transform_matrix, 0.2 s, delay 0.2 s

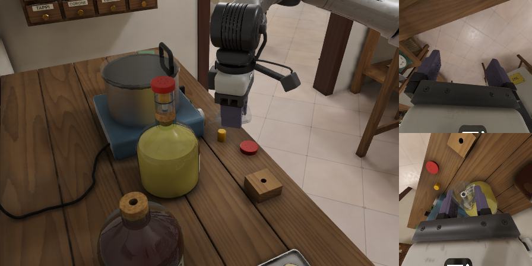R 464 -501 190, -2 4 -100, 93 36 0, 36. L 520 -3 348, 0 -4 -100, -79 -61 3, 94. Camera 918 -219 555, -61 -50 -61, -63 78 0
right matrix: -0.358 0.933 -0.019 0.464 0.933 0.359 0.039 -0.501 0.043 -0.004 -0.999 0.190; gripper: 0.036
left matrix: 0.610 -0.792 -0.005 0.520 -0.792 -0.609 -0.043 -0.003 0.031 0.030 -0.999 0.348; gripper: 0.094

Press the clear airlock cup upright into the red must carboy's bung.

right matrix: -0.109 0.994 -0.022 0.488 0.974 0.111 0.195 -0.499 0.197 0.000 -0.980 0.219; gripper: 0.024
left matrix: 0.610 -0.793 -0.005 0.520 -0.792 -0.609 -0.043 -0.003 0.031 0.030 -0.999 0.348
